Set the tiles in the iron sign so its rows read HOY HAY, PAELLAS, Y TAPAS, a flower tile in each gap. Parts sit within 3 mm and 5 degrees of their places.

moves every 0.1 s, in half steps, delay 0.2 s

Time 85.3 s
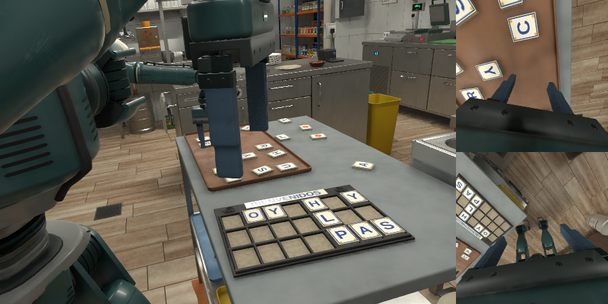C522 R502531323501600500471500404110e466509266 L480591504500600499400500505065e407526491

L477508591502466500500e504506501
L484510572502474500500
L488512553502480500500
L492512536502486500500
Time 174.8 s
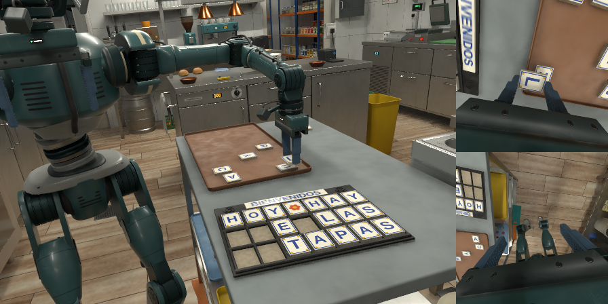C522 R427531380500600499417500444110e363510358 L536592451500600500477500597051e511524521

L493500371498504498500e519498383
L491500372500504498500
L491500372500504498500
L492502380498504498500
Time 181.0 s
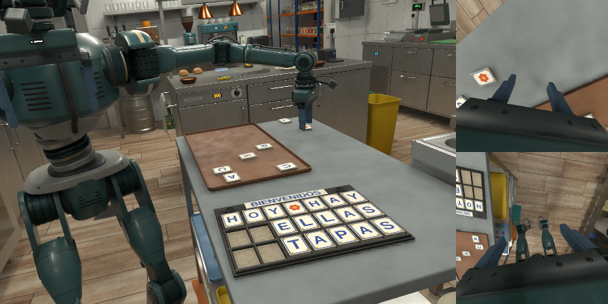C522 R427531380500600499417500444110e363509358 L563590530500600500460500408064e492524550

L519510588502454498500
L516516570502462500500
L512518551502472500500
L510514537502482498500
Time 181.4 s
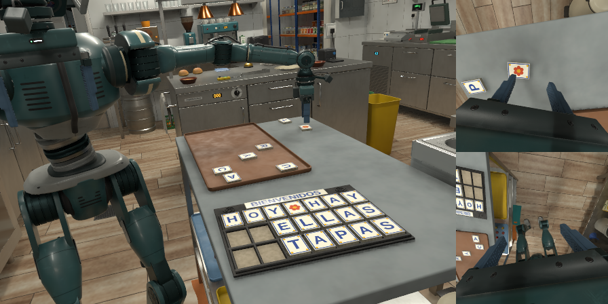C522 R427531380500600499417500444110e363509358 L568593550500600500497500400064e493524549

L506510521502490498500
L502508512500494500500
L501506506
hold
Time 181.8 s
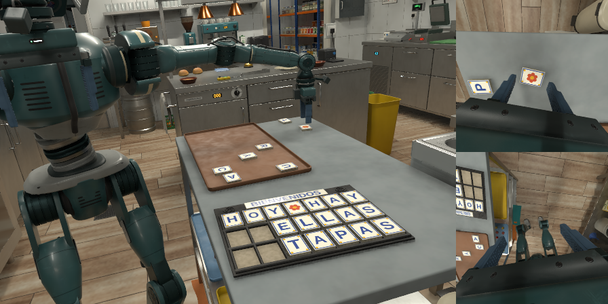C522 R427531380500600499417500444110e363509358 L569595554500600500504500400064e495525547

hold
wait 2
L495516497
L493532493500502500500
L495532495
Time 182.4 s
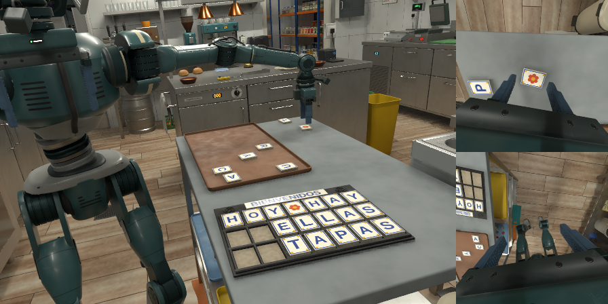C522 R427531380500600499417500444110e363509358 L569596554500600500504500400064e496525547

L500522498
L500514500
L500508500
L500504500
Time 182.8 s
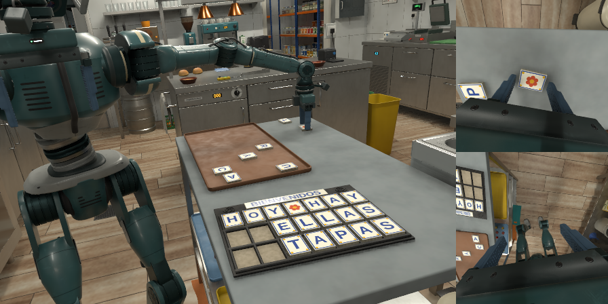C522 R427531380500600499417500444110e363509358 L568602553500600500503500400064e496525546

hold
hold
hold
L500500500500500500460
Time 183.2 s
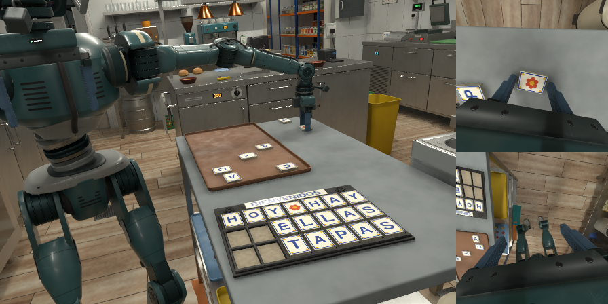C522 R427531380500600499417500444110e363509358 L568603553500600500503500400064e497525545

L500500500500500500460
L500500500500500500460
L500500500500500500460
L500500500500500500490
L500500500500500500490
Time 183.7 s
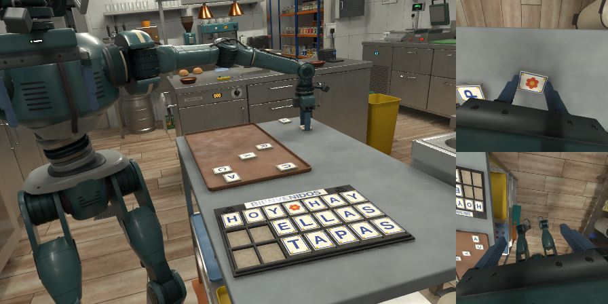C522 R427531380500600499417500444110e363509358 L568603553500600500503500400051e497525545

L500492500500500500490
L500480500
L497470494
L493464483
L490464465
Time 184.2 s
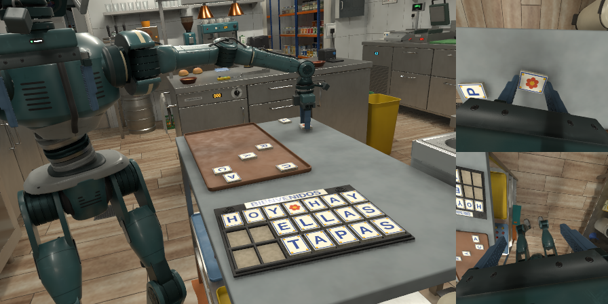C522 R427531380500600499417500444110e363509358 L568599553500600500504500400051e495525547

L483470446
L477480423498498500500e479502520
L472490403e484504515
L467496386498498500500e493502507
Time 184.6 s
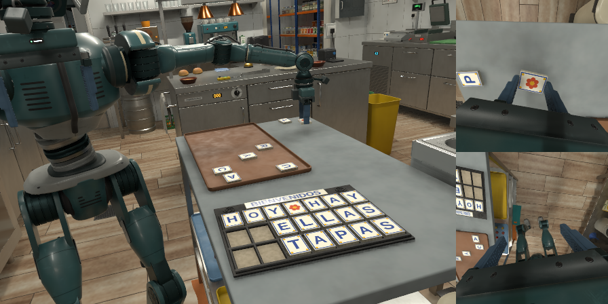C522 R427531380500600499417500444110e363509358 L564593542500600500504500400051e491524552

L461500377500496502500
L460500371
L460500367498498500500
L460502367498498500500
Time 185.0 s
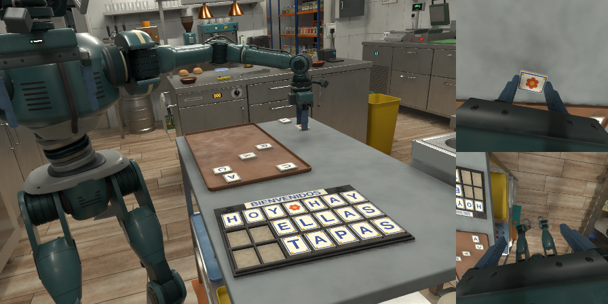C522 R427531380500600499417500444110e363509358 L556592514500600501506501400051e491523552

L460502369498496500500
L460502367
L460500369498496500500
L460500369
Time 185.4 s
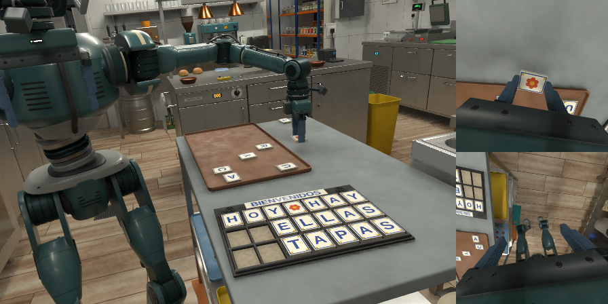C522 R427531380500600499417500444110e363509358 L548592490501600500508500400051e498523544

L460500369
L460502369500498500500
L460502369498496500500e544500412
L462500368498496500500e540498402
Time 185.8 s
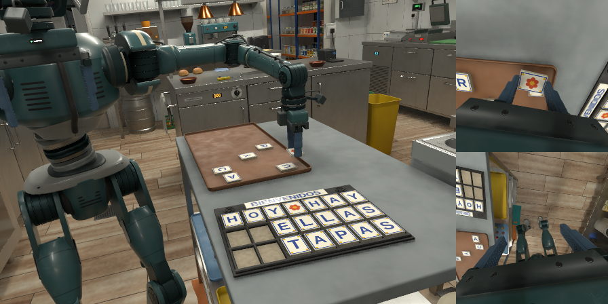C522 R427531380500600499417500444110e363509358 L539592463501600500510500400051e507524529

L462498370e534496397
L460500371500496500500
L460500369
L460502371
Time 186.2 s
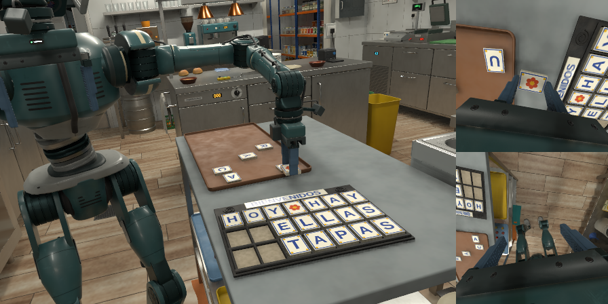C522 R427531380500600499417500444110e363509358 L531592435500600500513500401051e514524507

L462502370498498498500
L460500369498496498500e488500378
L460500369
L463500374498498500500
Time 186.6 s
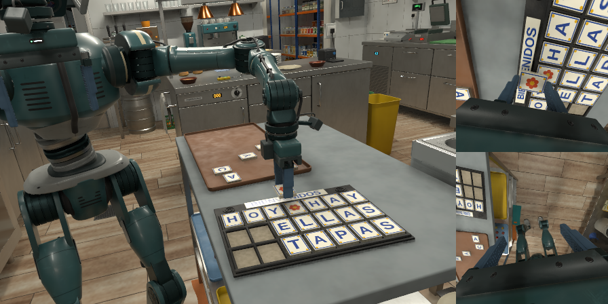C522 R427531380500600499417500444110e363509358 L521592404500600500515500401051e514525481

L467504386498498500500
L472506403500498498500
L476510419500498498500
L482512438
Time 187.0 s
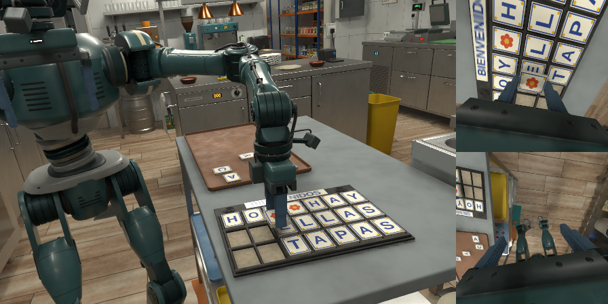C522 R427531380500600499417500444110e363509358 L514593383500600500517500401051e505527457

L488512453
L493508471
L497508484
L499506492
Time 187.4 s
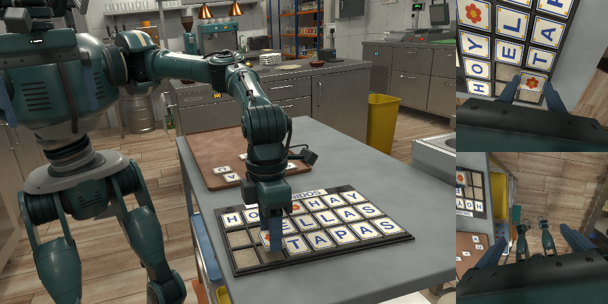C522 R427531380500600499417500444110e363509358 L511595373500600500517500401051e497530446

hold
L500500500500498500500
hold
hold
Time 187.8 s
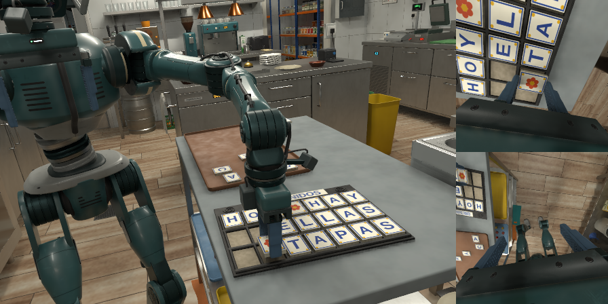C522 R427531380500600499417500444110e363509358 L510596372501600499517499402051e496530445

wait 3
L498504502
L499510504
L499514504
L498512502
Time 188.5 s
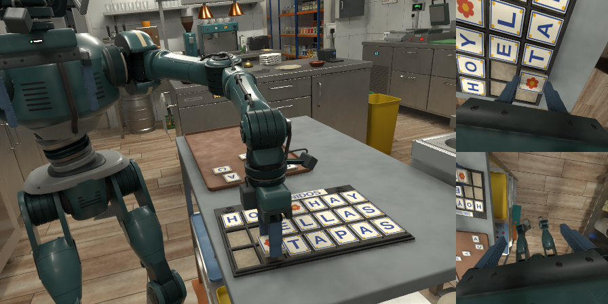C522 R427531380500600499417500444110e363509358 L510596372500600499518499402051e497531446

L500508500
L500508498
L500508498
L500506500
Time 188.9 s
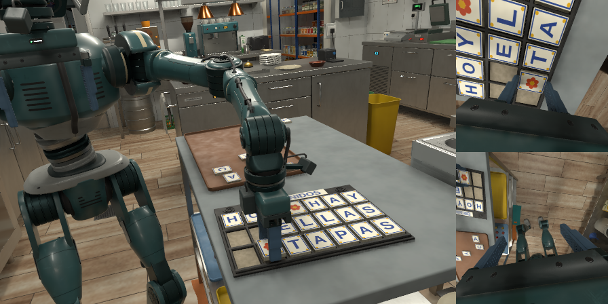C522 R427531380500600499417500444110e363509358 L510599373500600500518499402051e496532446

hold
hold
L500502500502500500514
L500502500502500500513
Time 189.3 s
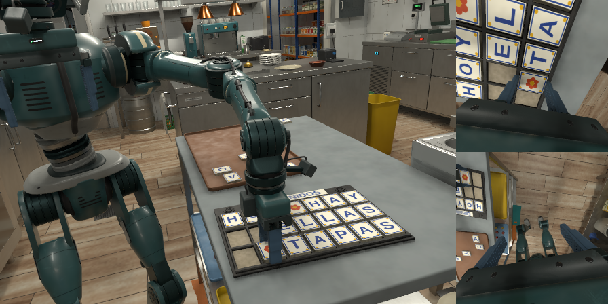C522 R427531380500600499417500444110e363509358 L510600372500600499518499402051e496532446

L500502500500500500500
L500502500
L500496500
L500486500e502484500
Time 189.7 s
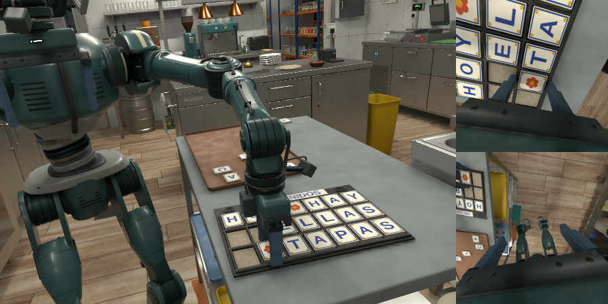C522 R427531380500600499417500444110e363509358 L510600372500600500518500402063e496532445

L501474506500502500500
L501468516500506500500
L498470535500512500500
L497476557500520500500
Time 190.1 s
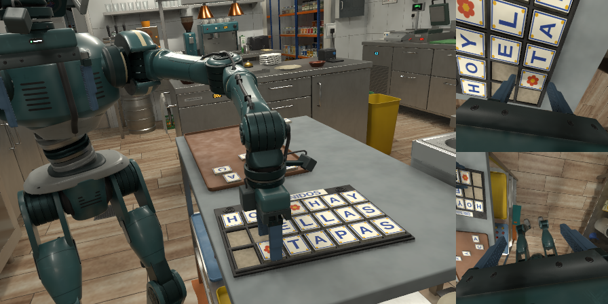C522 R427531380500600499417500444110e363509358 L510595374500600500516500401064e498529448

L497482582500528502500
L498490600500536502500
L497494618500542502500
L495498631502546502500e539486623
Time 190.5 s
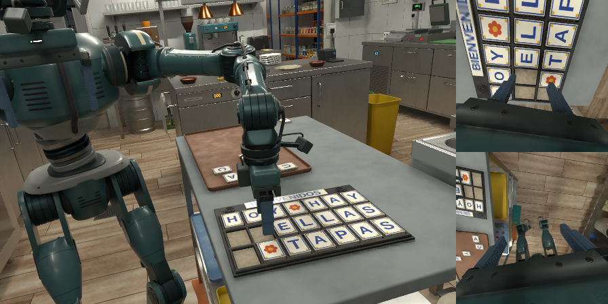C522 R427531380500600499417500444110e363509358 L510591393501600499493499400064e509525464

L496498636502548502500e527484627
L495500639500550502500
L495500639500550502500
L495500641502548502500
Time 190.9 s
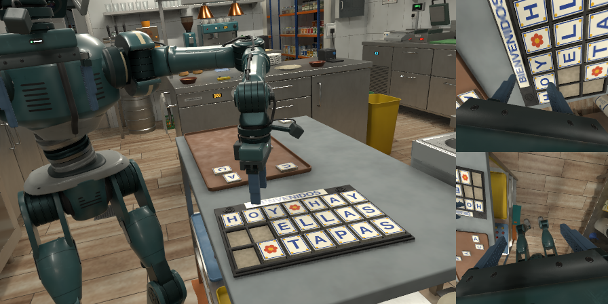C522 R427531380500600499417500444110e363509358 L510591417500600499463499407064e515523492

L496500636502548500500
L497500638500550500500
L497500640500550502500
L495500639502548502500
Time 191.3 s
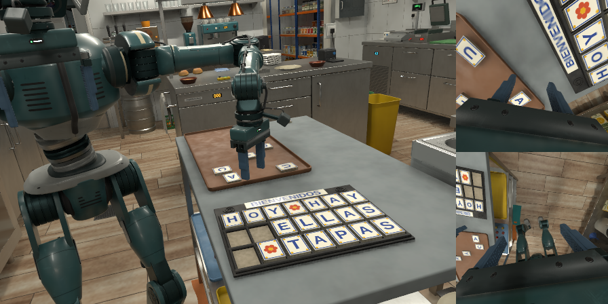C522 R427531379500600499417500444110e363509358 L509591446501600499433500425064e511524521

L495502631502546500500
L498502622502544500500
Re500498500 L497506606502538502500e421500586
L498514587500530502500
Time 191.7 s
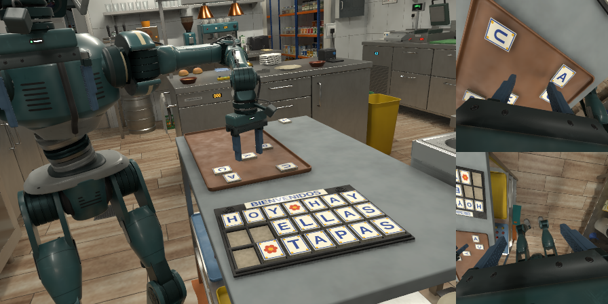C522 R427531380500600499417500444110e363509358 L508592474501600499412500452064e495523547

L499516567500524500500
L498514549502518500500
L499512531502512500500
L501510518500506500500
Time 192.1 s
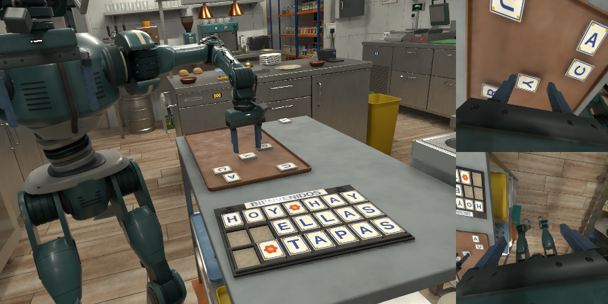C522 R427531380500600499417500444110e363509358 L508595489500600500405500470064e483523558

L502506510500502500500
hold
hold
hold
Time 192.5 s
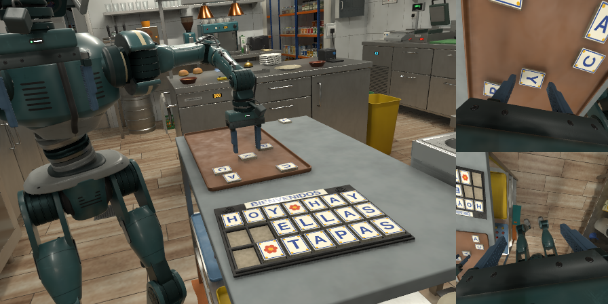C522 R427531380500600499417500444110e363509358 L508596491500600500404500471064e481522559

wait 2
L498510502500502500500
L497520505
L499524504
L500520502
L500514500
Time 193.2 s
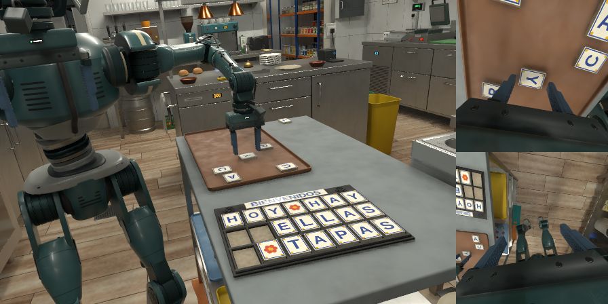C522 R427531380500600499417500444110e363509358 L508598492500600500404500472064e482522559

L500508500
L500504500
hold
hold
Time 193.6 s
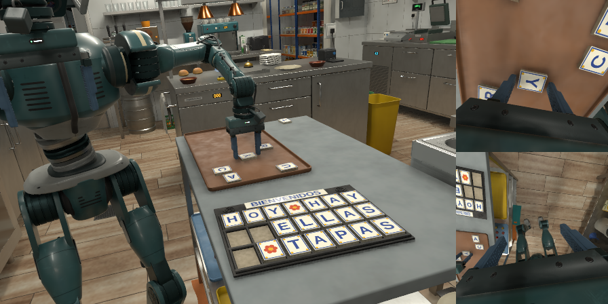C522 R427531380500600499417500444110e363509358 L508601492500600500404500472064e482522559

L500500500500500500460
L500500500500500500460
L500500500500500500460
L500500500500500500460
L500498500500500500490
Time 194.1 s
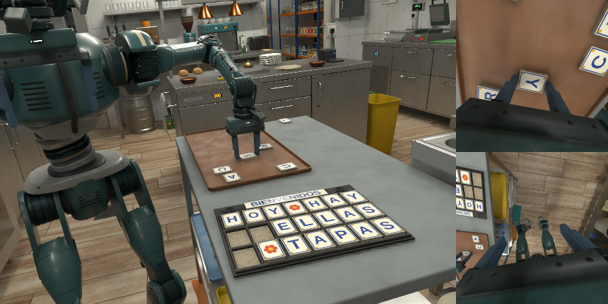C522 R427531380500600499417500444110e363509358 L508601492500600500404500472051e482522558

L500488500500500500490e496506503
L500476498500502500490e495506505
L500468490500504500500e500506500
L498468478500508500500
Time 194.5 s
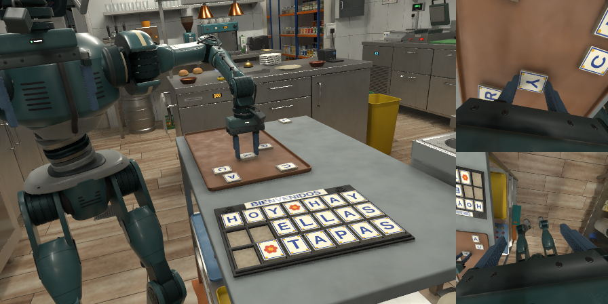C522 R427531380500600499417500444110e363509358 L508600492500600500404500472051e482523559

L497472456500516500500
L496478438500524500500
L494486418500534500500
L493494400500540500500
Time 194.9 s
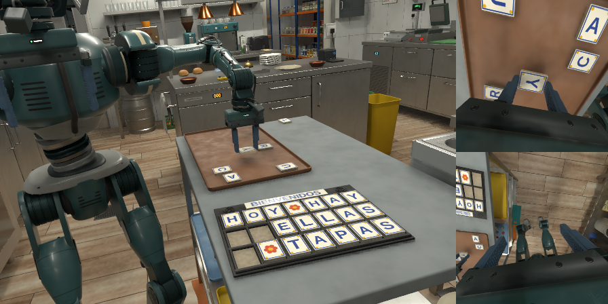C522 R427531380500600499417500444110e363509358 L507593485500600500402500481051e487523555

L493498386500544502500
L492500380500548500500
L491500376498550500500
L491502376498550500500e558498375
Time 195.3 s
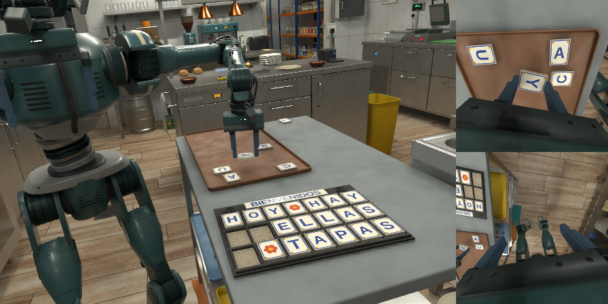C522 R427531380500600499417500444110e363509358 L506592460500600501401500515051e505524534

L491500376498550500500
L494500377498548500500
L492502378498548500500
L491500376498548498500
